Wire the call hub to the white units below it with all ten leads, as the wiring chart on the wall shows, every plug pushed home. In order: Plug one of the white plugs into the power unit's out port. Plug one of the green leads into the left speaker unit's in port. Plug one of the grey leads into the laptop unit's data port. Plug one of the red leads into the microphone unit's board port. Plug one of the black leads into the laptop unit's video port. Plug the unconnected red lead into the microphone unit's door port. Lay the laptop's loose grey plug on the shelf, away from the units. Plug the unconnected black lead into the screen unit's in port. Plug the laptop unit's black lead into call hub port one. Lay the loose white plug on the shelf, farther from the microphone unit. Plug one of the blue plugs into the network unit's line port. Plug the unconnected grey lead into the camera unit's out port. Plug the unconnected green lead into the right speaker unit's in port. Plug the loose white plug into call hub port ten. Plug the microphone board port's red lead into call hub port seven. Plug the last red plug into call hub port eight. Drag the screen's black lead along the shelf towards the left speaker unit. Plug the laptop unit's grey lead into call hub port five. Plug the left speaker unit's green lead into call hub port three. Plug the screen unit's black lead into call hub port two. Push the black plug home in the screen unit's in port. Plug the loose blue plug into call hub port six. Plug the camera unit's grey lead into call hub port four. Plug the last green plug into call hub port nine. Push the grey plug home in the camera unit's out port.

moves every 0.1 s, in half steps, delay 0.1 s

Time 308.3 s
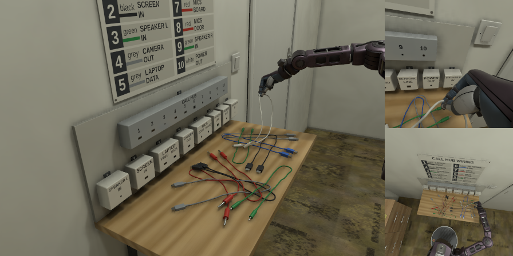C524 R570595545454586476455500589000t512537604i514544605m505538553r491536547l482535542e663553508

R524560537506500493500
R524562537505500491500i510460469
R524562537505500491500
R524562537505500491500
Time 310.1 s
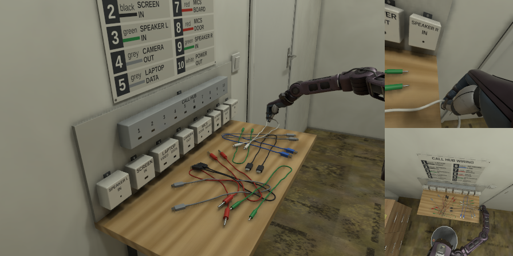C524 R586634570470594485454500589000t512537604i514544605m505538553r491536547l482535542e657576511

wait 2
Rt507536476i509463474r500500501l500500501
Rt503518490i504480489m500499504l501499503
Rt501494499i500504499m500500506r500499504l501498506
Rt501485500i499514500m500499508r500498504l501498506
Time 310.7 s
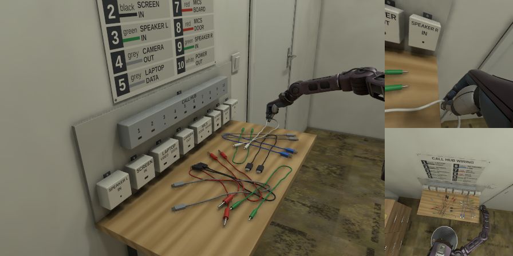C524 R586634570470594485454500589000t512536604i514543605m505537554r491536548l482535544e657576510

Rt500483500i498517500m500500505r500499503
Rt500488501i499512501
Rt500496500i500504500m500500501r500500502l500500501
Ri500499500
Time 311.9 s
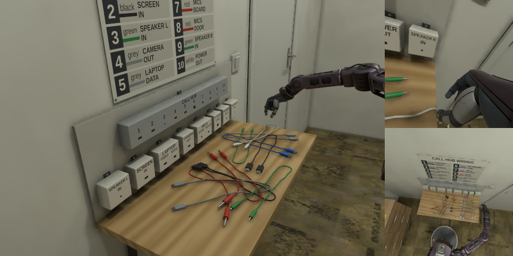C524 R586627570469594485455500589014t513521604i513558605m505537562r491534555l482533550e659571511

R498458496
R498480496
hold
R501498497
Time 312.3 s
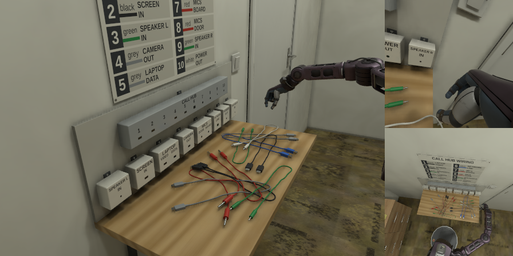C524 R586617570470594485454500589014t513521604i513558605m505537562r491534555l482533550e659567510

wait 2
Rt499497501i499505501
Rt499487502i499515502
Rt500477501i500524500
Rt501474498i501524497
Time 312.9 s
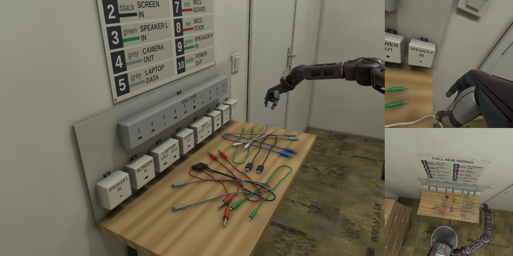C524 R586616570470594485454500589022t512516605i512564607m505537562r491534555l482533550e660567510

Rt501482497i501516497
hold
Rt500496499
hold
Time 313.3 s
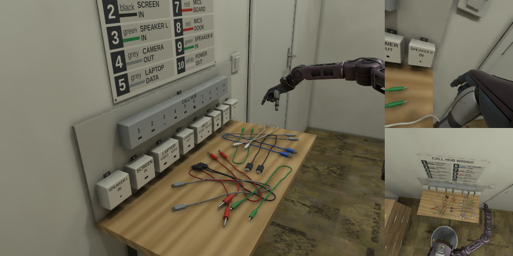C524 R586616570470594485454500589059t513491604i513589604m505537562r491534555l482533550e660567510

Rt500504501i500495501
R504490494t500510499i500489497e504488500
R509484491t500513494i500488494
R513478490i500487487
R515482489i500489490
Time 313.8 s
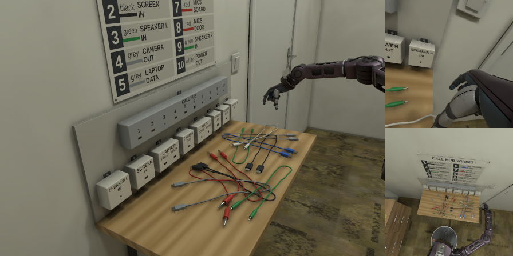C524 R587615570470594485454500589047t512498602i513577602m505537562r491534555l482533550e661565510

R507486492i501490494
Rt499496489i501490498
R498498496t499503487i501495499
Rt500509492i500495500
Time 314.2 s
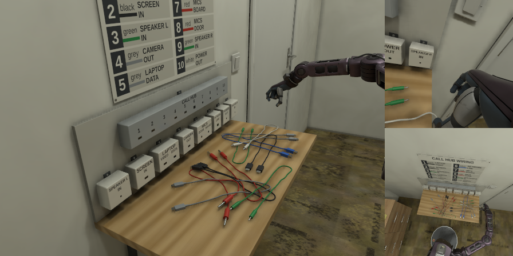C524 R589613568470594485454500589031t513506599i514563592m505537562r491534555l482533550e663564510

Rt500510495
Rt501510498
Rt500503499i500499500
Rt500501500
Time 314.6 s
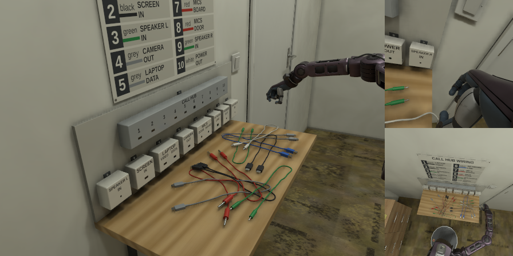C524 R589613568470594485454500589018t513517591i514558592m505537562r491534555l482533550e663564510

Rt500501500
Rt500501500i500499500 B502506496
Rt501504499i501495498m500500499r500500499l500500499 B506517490
Rt501502500i500501500m500500501r501500500l501500500 B510530482
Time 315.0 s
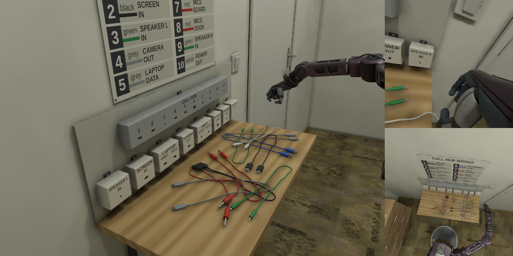C524 R589613569469594485455500589015t514519590i514557591m505537562r491534555l482533550e663564510

R492496493499500498500i500502500m500500501 B514541476
Rr500500501l500500501 B517551470
R499498498500500500500 B520558466
B522562463
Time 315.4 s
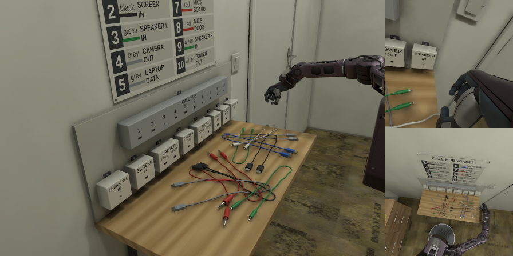C524 R584612564469594487462501592014t514521590i514558591m505537563r492534556l482533550e655564502

R502500499 B524564461
B523563461
B522560463
B519554468
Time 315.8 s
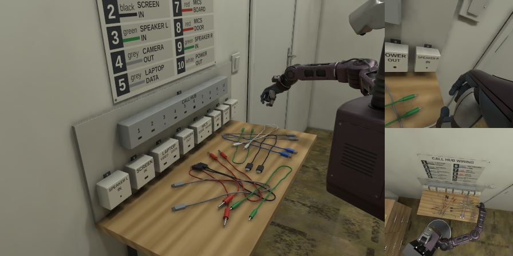C524 R577613560467594490472500596014t514521590i514558591m505537563r492534556l482533550e642564491

B516546473
B512536479
B508524485
B504512492
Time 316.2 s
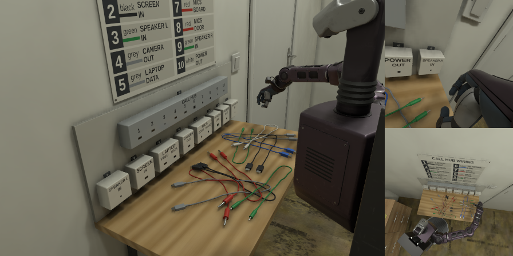C524 R573613558467594492478500598014t514521590i514558591m505537563r492534556l482533550e631564483

hold
hold
hold
hold
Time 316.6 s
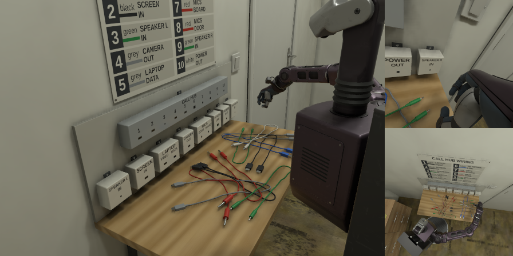C524 R573613558466594493480500598014t514521590i514558591m505537563r492534556l482533550e629564482

hold
hold
hold
hold
R497502493
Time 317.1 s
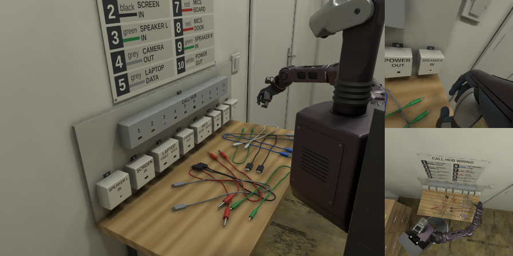C524 R573613558467594493480500598014t514521590i514558591m505537563r492534556l482533550e629564482

R489514485499502498500
R477532471496504497500e504514500
R464548453495504498500e507520501
R453556438496504500500e511524499
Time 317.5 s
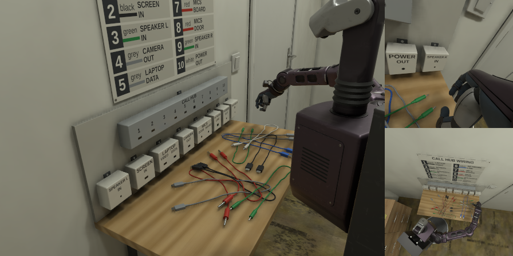C524 R570617554468594492481502598014t514521590i514558591m505537563r492534556l482533550e629565482

R442556426500502504500e513524498
R436550413501500511500e516526497
R436540407501498515500
R439526409501498520500
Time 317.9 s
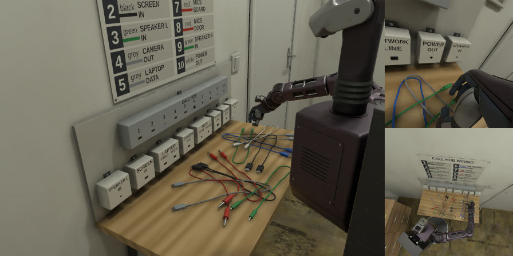C524 R558628539463593492482502598014t514521590i514558591m505537563r492534556l482533550e631569481

R446516419499496521500
R461508437499496516500e508516498
R477502462498498510500e504504498
R490498483
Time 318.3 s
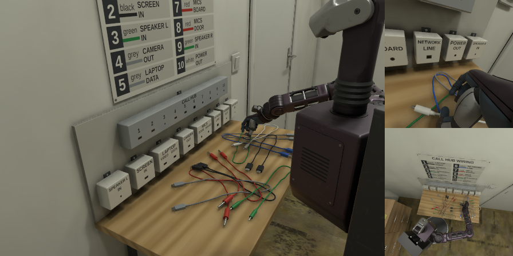C524 R548631524453588491480500598014t514521590i514558591m505537563r492534556l482533550e634574481

hold
hold
R497502499t500501500i500499500
R488510494501500502500t500503499i500498499m500500499l500500499
R480522492t500510497i501491497m500500498r500500498l500500498
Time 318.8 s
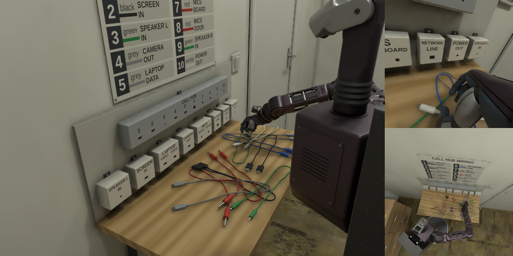C524 R548631524452587490480500598014t514521590i514558591m505537563r492534556l482533550e633574481

R474532488t500503499i500497499m500500499r500500499l500500499
R472536489t501509497i501492497m500500498r500501498l501500499
R478530491t500496502i499503502m500500501r500500501l501500501
R488524494l500500501
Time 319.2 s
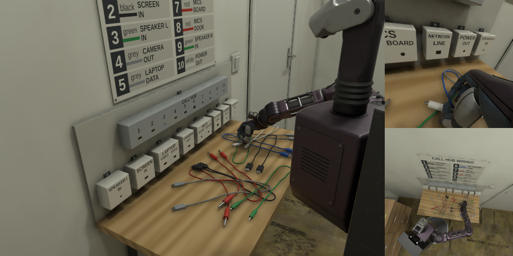C524 R544636522452587490480500598005t514527589i515553589m505537561r492534555l482533549e630578482

R494520496
R496518497
hold
R499502498
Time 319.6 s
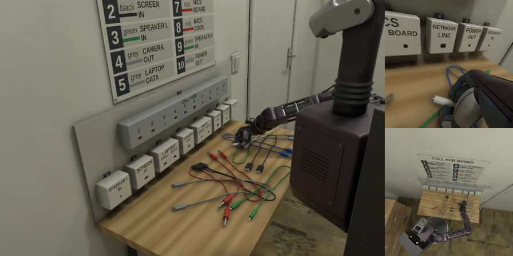C524 R541642522451587490480500598010t514524590i514555591m505536562r492534555l482533550e628581482

hold
hold
hold
Ri500501501
R499502498
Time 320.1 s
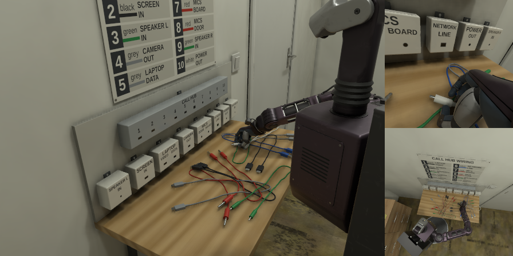C524 R541642522451587490480500598010t514524591i514555591m505536562r492533555l482533550e628582482

Rr500501500
hold
hold
hold
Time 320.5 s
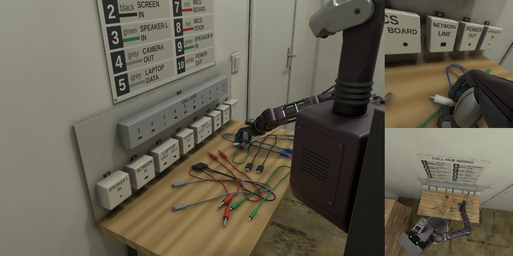C524 R541642522451587490480500598010t515523591i515556592m505536562r492534555l482533550e627582482

Rt500505500i500495500
R499500498r500499500
Ri501494500
Ri501494500
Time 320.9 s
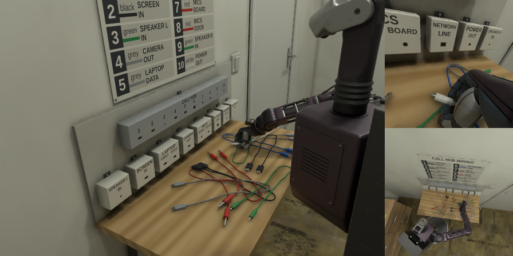C524 R541642522451587490480500598007t515526591i514554592m505536562r492534555l482533550e627582482

Ri501494499
Rt500497500i500497499
Rt501508496i502489494m500500499r500501499l500500499
Rt502518489i504482487m500500497r500500498l501500498
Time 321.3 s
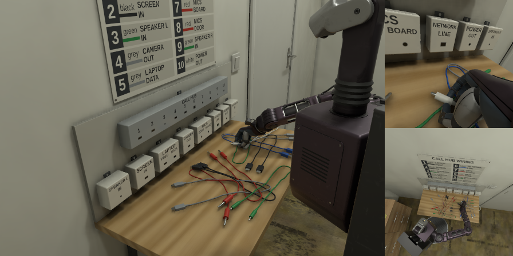C524 R541642522451587490480500598003t515527591i515549593m505536562r492533555l482533550e627582482

Rt503524484i505478482r500500497
Rm500500497l501500498
R502488499t504522486m500500497r500500498l500500498
R506468499r500500498l500500498e511474499
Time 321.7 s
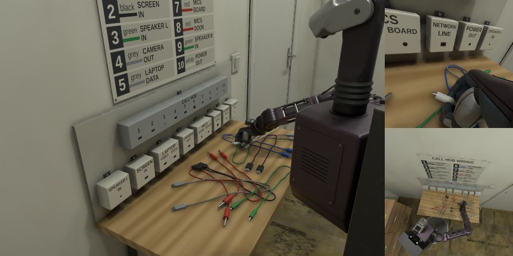C524 R541642522451587490480500598000t514529589i516547591m505537559r492534553l483533548e627582482

R512440503i505478483m500500497r500500498l500500498
R518414505
R518412505m500500498r500500498l500501498
R515424504
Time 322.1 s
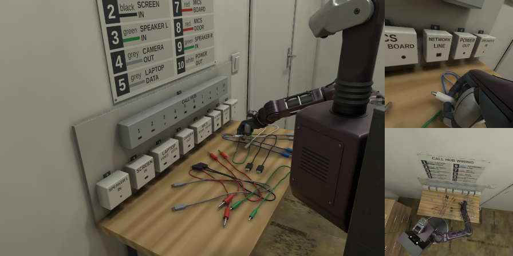C524 R544632523451587490480500598000t515530589i516547592m505537555r492534550l482533545e631575482

R509450500m500501498r500501498
R504476498
hold
Rr499501499l500501499
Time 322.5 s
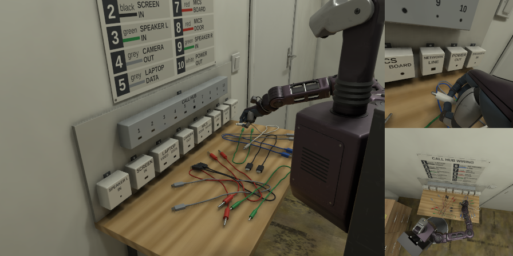C524 R546621523451587490480500598000t515530589i516547592m505537553r492534548l482534544e634570481

hold
hold
R499502503499504498500e492490502
R500510518501516497500
R501520539500532496500e469502510
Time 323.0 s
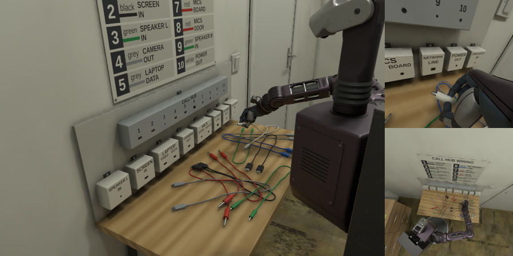C524 R546622524452587490481500598000t515530589i516547592m505538553r491535547l482535543e634569481

R504530560500554491500e445502515
R510532577498576487500e416494518
R513522583498588486500e394488515
R514502571497584488500e396488510
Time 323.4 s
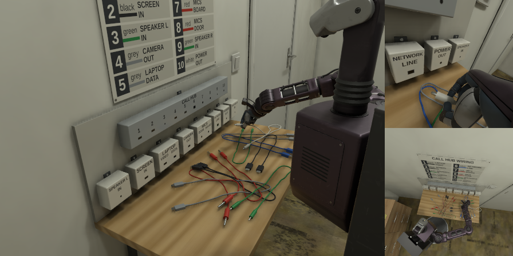C524 R547627535456590505515502599000t515530589i516547592m505538553r491535547l482535543e623569483

R513492551498572490500e408488502
R510488531499552494500
R506486517500534496500
hold
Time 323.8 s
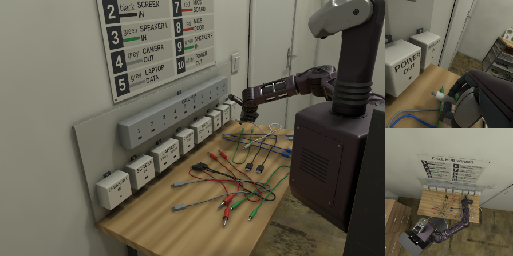C524 R550627548468592522560502580000t515530589i516547592m505538553r491535547l482535543e605567484

hold
hold
R484510508504500505500
R469520519509500509500
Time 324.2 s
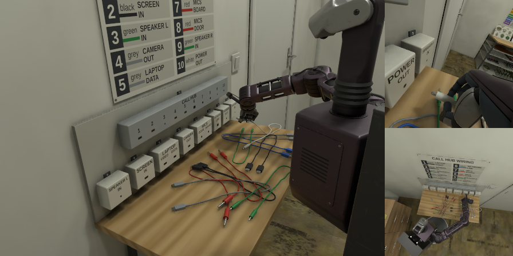C524 R551627549471593524566501575000t515530589i516547592m505538553r491535547l482535543e603567484

R459520526509498509500
R461512525507498506500
R474504515
hold
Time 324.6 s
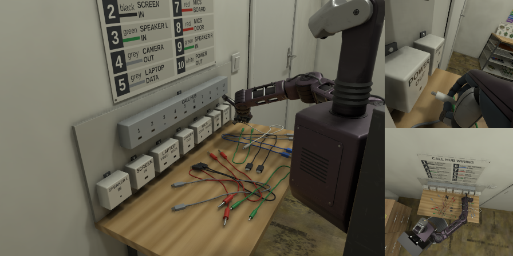C524 R544630554466590528565501576000t515530589i516547592m505538553r491535547l482535543e596572484

R499498498
R501498497501500502500
hold
hold
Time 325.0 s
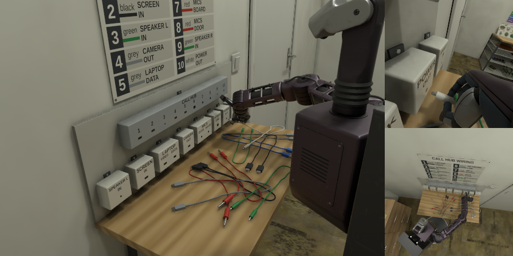C524 R543630555466589528565501576000t515530589i516547592m505538553r491535547l482535543e594573483

R496498500501504502500
R492498502502506504500
R488498503
R489498505501502502500
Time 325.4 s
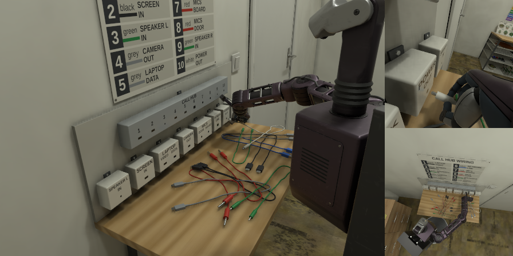C524 R542630555464589530567502575000t515530589i516547592m505538553r491535547l482535543e593574483

R489498505
R490498502
hold
hold
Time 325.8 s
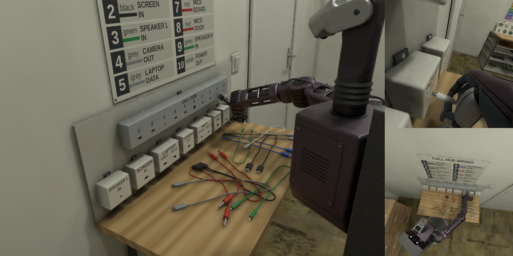C524 R540630557464588530567502574000t514530589i516547592m505538553r491535547l482535543e590575483

Ri506477481r500501500
hold
hold
R497494499505496502500t504517491i505480485m500500499
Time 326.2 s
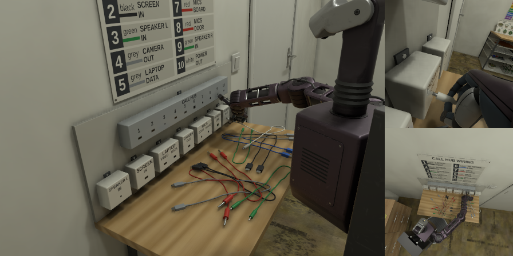C524 R540630557464588530567502574000t513530589i515547592m505538553r491536547l482535543e590575482

R497490499509492505500t504513494i504483489
R499486498510488506500t503511495i503485490
R499488498507488506500t503511495i503486492e524484504
R496490497506492504500t502510496i502487493
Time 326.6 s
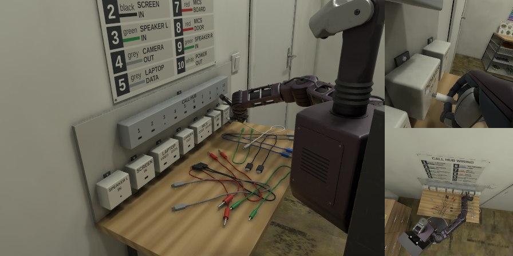C524 R540629557460586532564501577000t514530589i515547592m505538552r491536547l482535543e594574483

Rt502509496i502488493
Ri502489493
R494494496500498500500t502508497
Ri501489494
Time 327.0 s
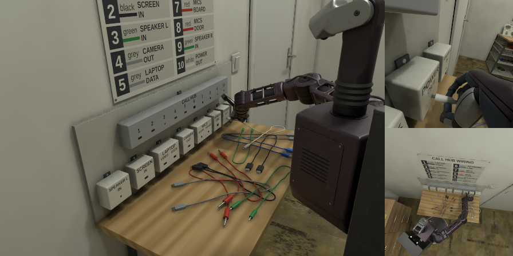C524 R540629557458585533562500579001t514529590i516548593m505538552r491536547l482535543e595572484

Rt502507497
Ri502490494
Rt503513493i504484489m500500502
Rt504521487i505478482r500500501l500500501
R492498497498502501500t504523485i506476480m500500501
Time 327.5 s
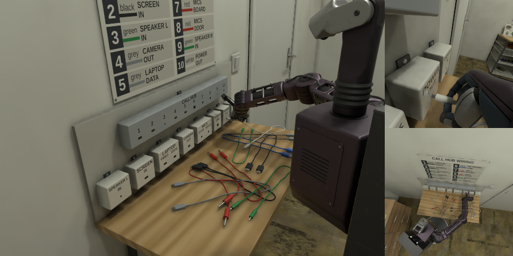C524 R540628557458585533561500579001t514529590i515548593m505538553r491536547l482535543e595572484

R485498501497506504500r500501500l501500500
R477498502495508504500i506476480m500500499l500500499
R472496502495508504500r500500499
R471496500497506504500
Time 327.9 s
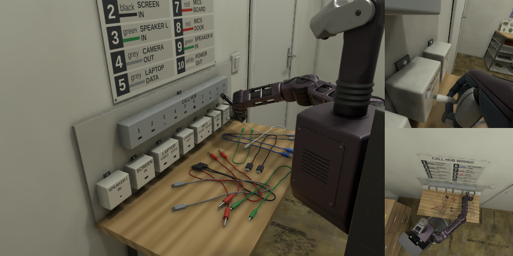C524 R539629558458585532565503576000t511531589i515548593m505538553r491537547l482535543e593574483

R474496501
hold
hold
R486494498503494501500t508519488i506477481
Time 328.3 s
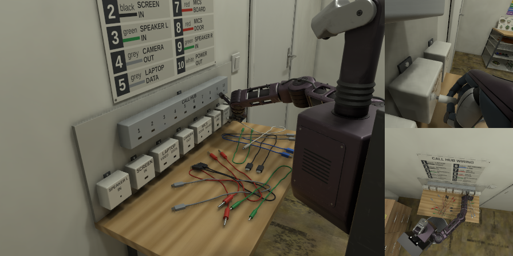C524 R538629558458585533567504574000t509532588i515548593m505538553r491536547l481535543e590575482

R490492498507490501500t508515492i505480486
R493490499510486502500t507512494i504482488
R495490498510486502500t506511495i503484490
Rt506510496i503486491
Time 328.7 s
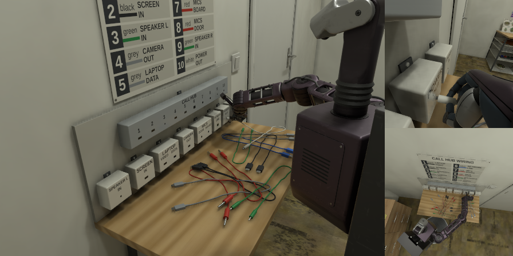C524 R539628558456583534563502578000t510531589i515548593m505538553r491536547l481535543e593574483

Rt506509497i503486492
R490494498503498501500t505508497i502487492
Ri503488493
Rt505508497
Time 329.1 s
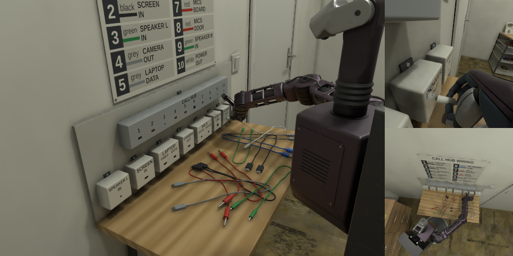C524 R539628558455582535561500579000t511530589i516548594m505538553r491536547l481535543e595573484

hold
Rt505507497i503489493
Rt506513494i504484489m500500501r500500501l501500501
Rt507521488i506477482
R488494497499502503500t507523485i506475478
R483496497494508505500
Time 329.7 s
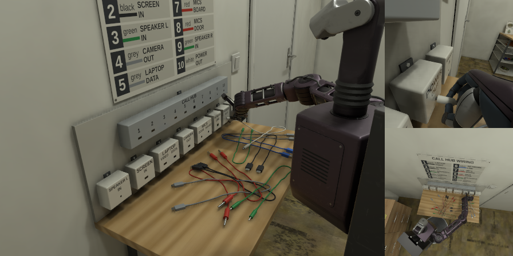C524 R539628558455582535561500579000t511530589i515547594m505537554r492536547l482535543e595573484

R477496498492514506500m500500499l500500499
R471494500492514506500r500500499
R470494501496510506500
R473492499
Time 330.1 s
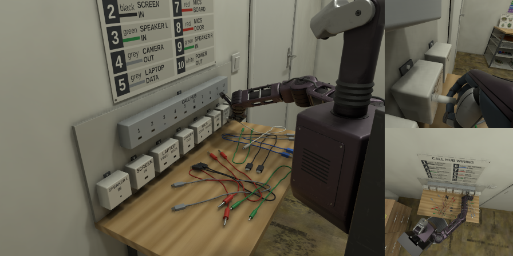C524 R538628558455582535568506573000t509531589i515548593m505537553r492536547l482535543e591575483

R475494499
R475496499
hold
R477498502
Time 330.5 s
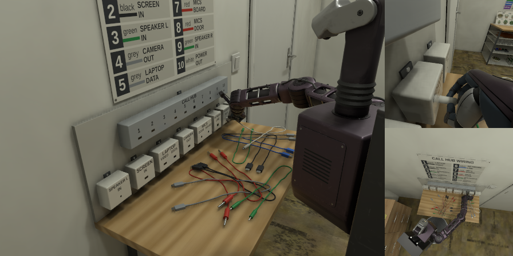C524 R537628558455582536570507571000t508532588i515548593m505537553r492536547l482535542e589575482

hold
R478496504
hold
hold
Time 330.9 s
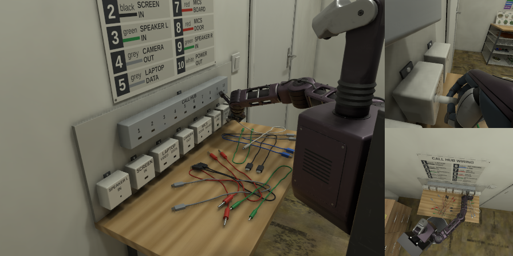C524 R537628558455582536570508571000t508532588i515548593m505537553r492536547l482535542e589576482

R477496502
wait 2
R483496501t510519492i505476484m500500501r500500501l500500501
R488498499t506503510i500493505m500499504r500500503
R495498498t503476518i497525514m500501506r500498506l501499504
R495504498t504464513i497535509m500500508r500498507l501498506
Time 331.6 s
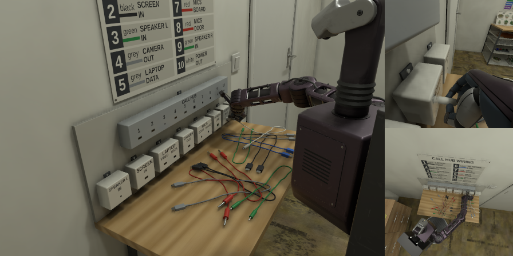C524 R537627558454581536569507572000t509530596i514550600m506537555r492536549l481535543e590575483

R502506499t502465504i500532501
R503498496t504474497i501515497m500499504r500499504l500499503
R512494492t503489498r500500503
R524486484t501497499i500503499m499500502r500500503l500500501e537476507
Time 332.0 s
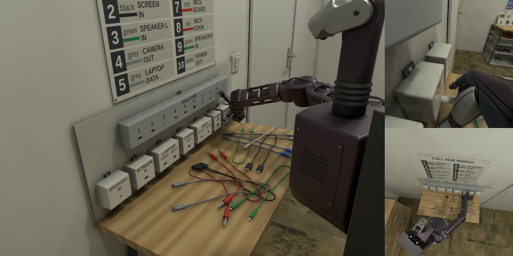C524 R537627558454582535569507572053t512494604i513582606m506536562r492533555l482533549e591574483

R540472472e562460508
R553462463t500501500m500501500r500500499e577456508
R561460460m500500499e581458503
R559462461t500501501
